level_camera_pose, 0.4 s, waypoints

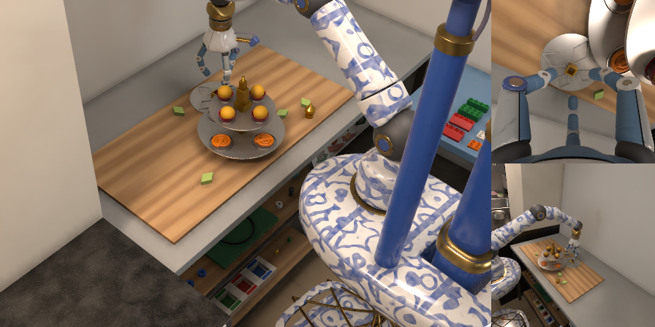R -30 1080 1432, 1 100 -2, -65 -1 -76, 55, tips 0 -36 147, 31 18 147, -31 18 146. Base. Camera 1188, 3 71 71, 100 -4 0
R492770608501600498435499424055t500500500i500500500m500500500 B500500500

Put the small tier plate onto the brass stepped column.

R491779610500600499435499424055t500502500i499499500m501500500
